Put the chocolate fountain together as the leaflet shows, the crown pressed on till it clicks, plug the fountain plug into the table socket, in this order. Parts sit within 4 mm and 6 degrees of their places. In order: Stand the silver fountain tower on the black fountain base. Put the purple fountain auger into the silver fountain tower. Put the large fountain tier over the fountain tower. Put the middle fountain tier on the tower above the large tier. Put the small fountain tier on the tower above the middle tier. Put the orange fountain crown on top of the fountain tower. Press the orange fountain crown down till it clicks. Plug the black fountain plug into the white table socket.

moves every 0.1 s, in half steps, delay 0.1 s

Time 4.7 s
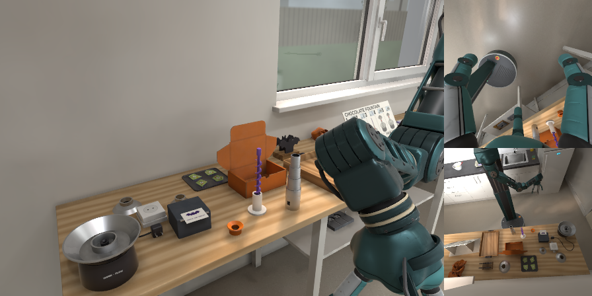C522 R554595320500600500431500573148t500416653i573542653m427542653e590556373

hold
R487504510500496500500t500506500i495497500m505497500
R467512523498490501500t500512500i490494500m510494500
R448526538497484504500i490494500m510494500
R435542552497480506500t500509500i491495500m509495500
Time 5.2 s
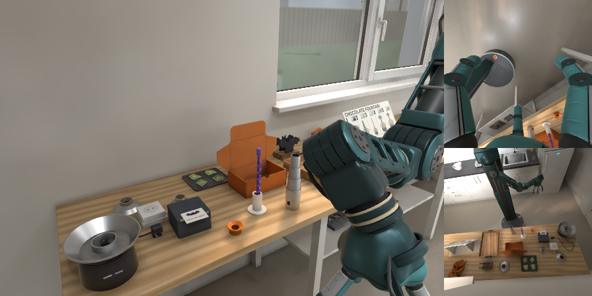C522 R549597324500600499428500569135t500424653i566538653m434538653e589556374

R434552562495476507500t500506500i491495500m509495500
R439558566496474509500t500505500i491495500m509495500
R445560570497474511500t500505500i491495500m509495500
R450560574499476510500t500507500i491495500m509495500
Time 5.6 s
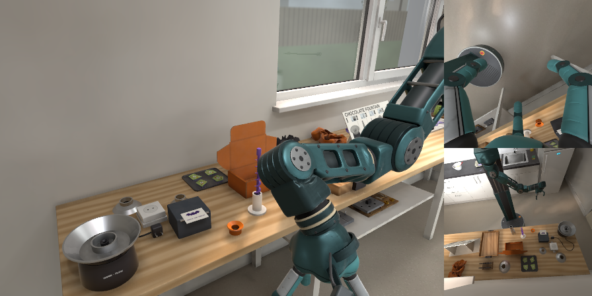C522 R535609337495600496417498555113t500433653i555532653m445532653e582554380

R457558579500474512500t500508500i490495500m510495500
R461558582500474512500t500508500i490494500m510494500
R466558586502472512500t500508500i490494500m510494500
R467552589504472511500t500508500i490494500m510494500
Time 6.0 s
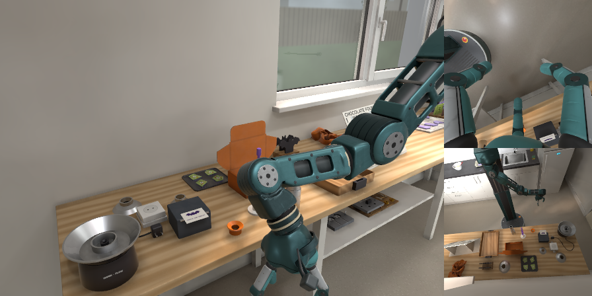C522 R526622354488599493408491539091t500442653i544526653m456526653e578553387

R474548593506472510500t500508500i490494500m510494500
R479546594508470509500t500508500i491495500m509495500
R485542596510470510500t500511500i495497500m505497500
R489536600510470510500t500512500i496498500m504498500
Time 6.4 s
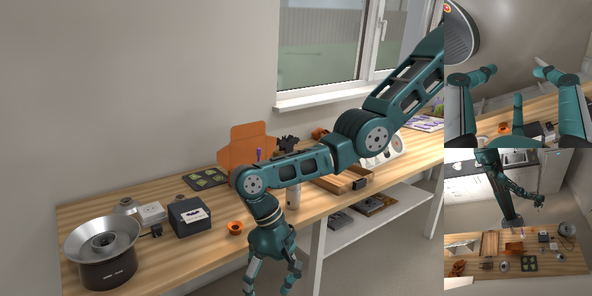C522 R521631372483598494403484520070t500450653i534520653m466520653e575552394

R496530603511468508500
R501524605513466507500t500513497i482490494m518490494
R506518604515466506500t500503500i499500500m501500500
R513512605515466503500t500502500i502501500m498501500
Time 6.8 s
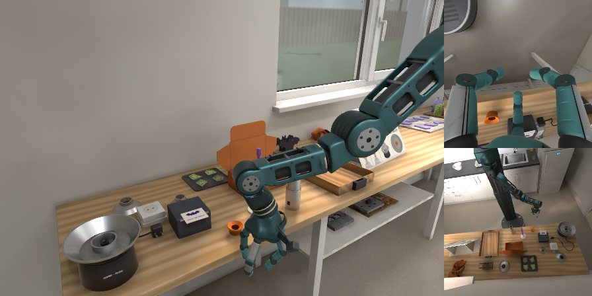C522 R520638397477597497403477492044t500466652i524514651m476514651e577555403

R518502602515466503500
R524494601516466500500
R528486599515466498500
R530476595514466497500
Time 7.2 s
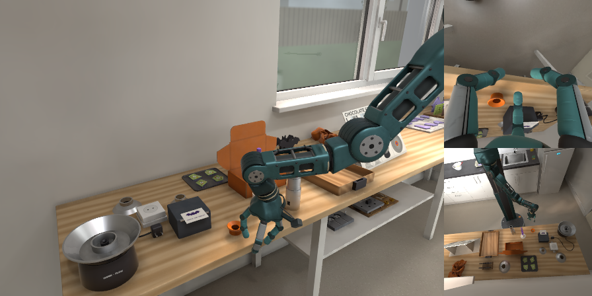C522 R523639416476597501408478468053t500465652i530517652m470517652e584562410

R536468592516466496500
R538462589515466494500
R541456585513466490500
R543448581510466490500
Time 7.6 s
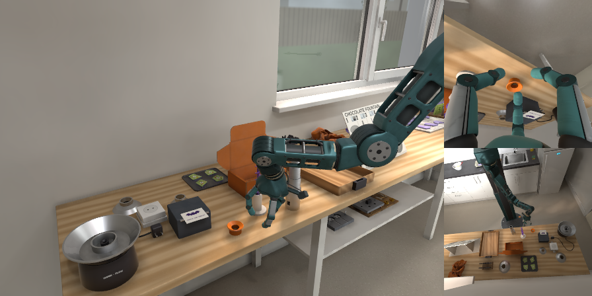C522 R532631439479598505420486441053t500465652i530517652m470517652e594568415

R546442578509466491500
R546438575508466489500
R545432571507466487500
R544430567505468488500
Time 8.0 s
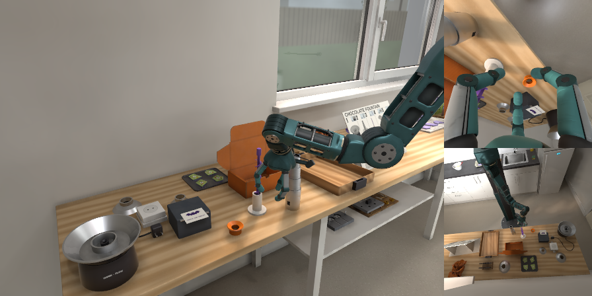C522 R541618456485599506437495423053t500465652i530517652m470517652e601571419

R545428564502468487500
R546426561502468487500
R548424560500470488500
R550426561498470488500
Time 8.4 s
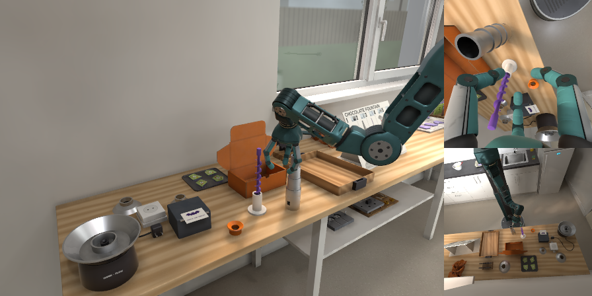C522 R551602470492600505457501410053t500465652i530517652m470517652e603571424

R550434561496468489500
R550446561495468491500
R547466552496474493500
R538486539497480495500
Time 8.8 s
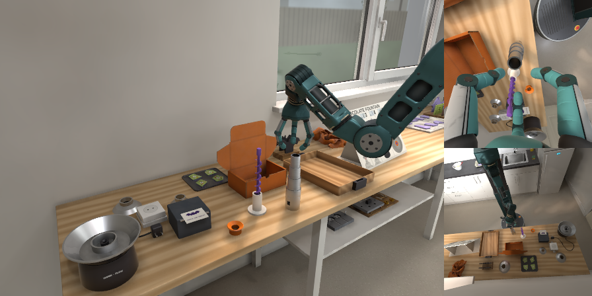C522 R561590481498600501476501403053t500465652i530517652m470517652e603569432

R523500521499488498500
R509502509
hold
hold
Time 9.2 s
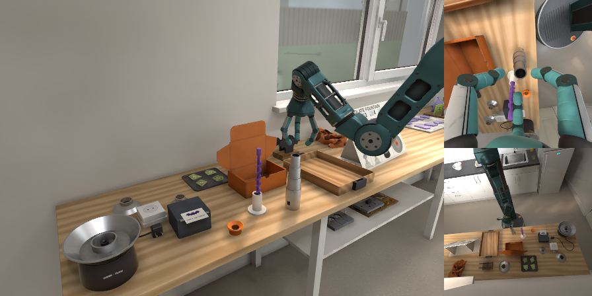C522 R567588487499600500485500401053t500465652i530517652m470517652e605569435

hold
hold
R496524493
R490550487501498497500
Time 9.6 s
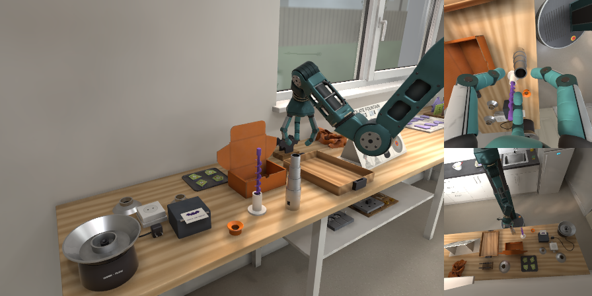C522 R566589487499600500485500401053t500465652i530517652m470517652e605569435

R490564487
R493562492t500503500i498499500m502499500
R498552497t500505499i494497499m506497499
R500538500t500517495i479488492m521488492
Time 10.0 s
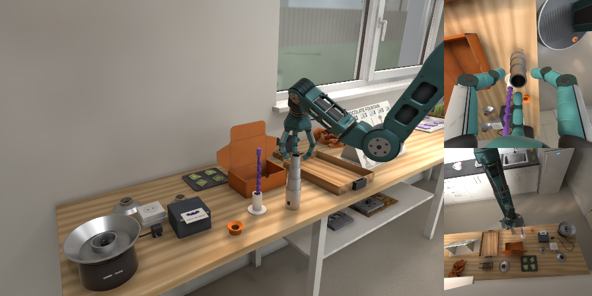C522 R565602485501600500486500401051t500466652i530517652m470517652e609572431

R500522500t500504499i495497499m505497499
Rt500496501i504502501m496502501
Rt500491503i510506504m490506504
hold
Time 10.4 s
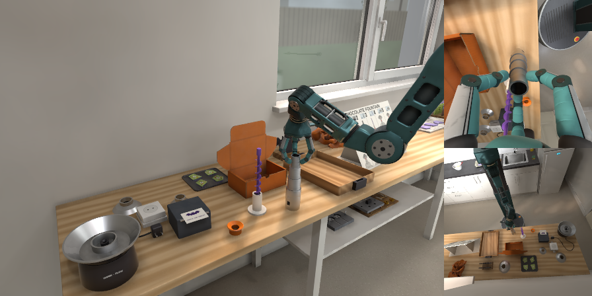C522 R565606484501600500486500401040t500471651i524514651m476514651e610573429

Rt500499501i503502501m497502501
Rt500501500i499499500m501499500
Rt500506500i495497500m505497500
hold
Rt500506500i495497500m505497500
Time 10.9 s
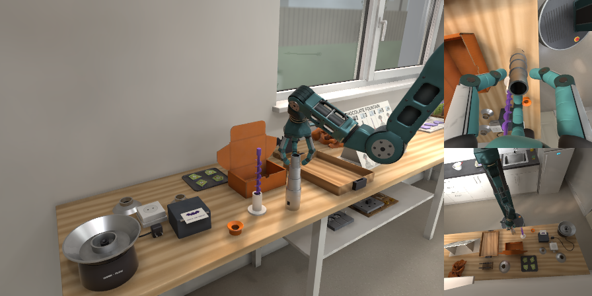C522 R565606485501600500486500401048t500468653i528516653m472516653e610573429

Rt500506500i495497500m505497500
Rt500506500i495497500m505497500
Rt500506500i495497500m505497500
Rt500501500i498499500m505497500
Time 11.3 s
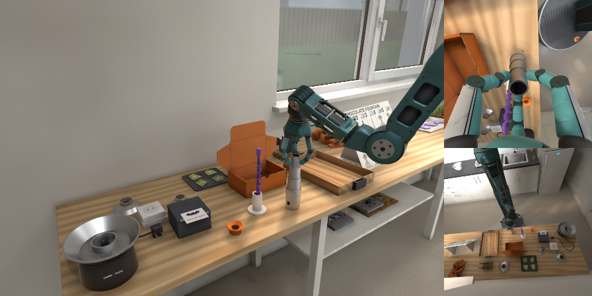C522 R565606485501600500486500401032t500477653i521512653m479512653e610573429

Rt500504498i496497498m504498498
Rt500515493i481489490m518490490
Rt500523488i472484482m527484482
Rm526485483
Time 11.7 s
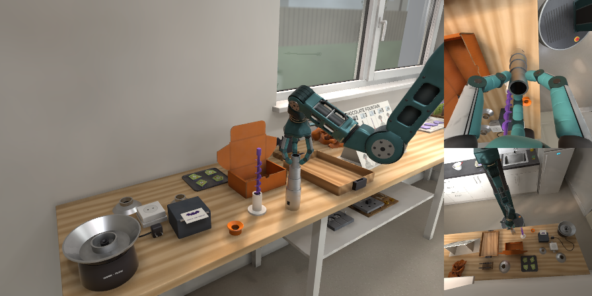C522 R565606484501600500486500401028t500478653i520512653m481511653e610573429

Ri474485484
Ri474485484
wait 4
R500496500
hold
hold
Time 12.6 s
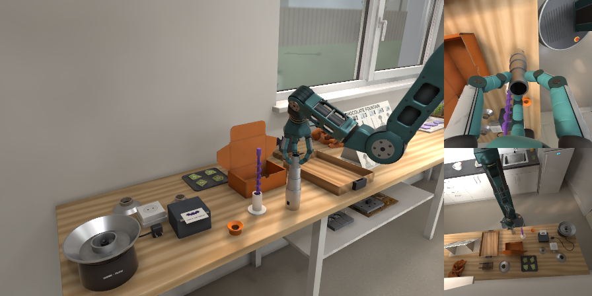C522 R565606485501600500486500401026t500479652i519511652m481511652e610573429

hold
R500474500
R500448500
R501432502
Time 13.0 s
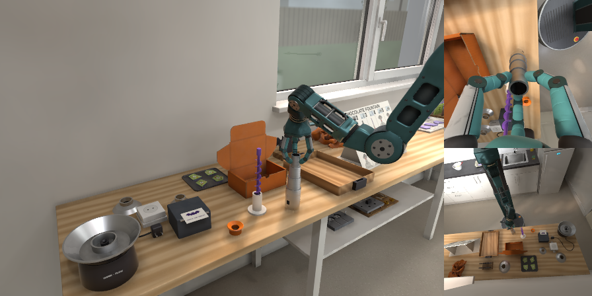C522 R565604485501600500486500401026t500479652i519511652m481511652e610572430

R505428509500502500500t500523488i472483482m527484482
R509426532500506500500t500525486i469482478m530482479
R514428558500508500500t500528484i466480475m533481475
R518436577500508500500i465480474m534480474
